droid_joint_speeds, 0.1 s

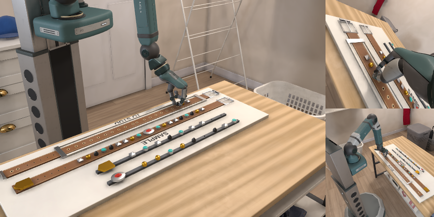R joints -7 58 117 -32 0, 550 76 760, 1 0 -100, 99 13 1, 4, tips 16 33 124, 16 59 126, 6 44 69. Torso joints 682. Base. Camera 1165 -978 1382, -48 74 -47, 84 55 0

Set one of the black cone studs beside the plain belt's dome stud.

[-0.02, 0.03, -0.02, -0.01, 0.02, 1.00, 0.000, 0.000, 0.000, 0.000, 0.000, 0.000, 0.000, 0.000, 0.000, 0.000, 0.000, 0.000, 0.00]
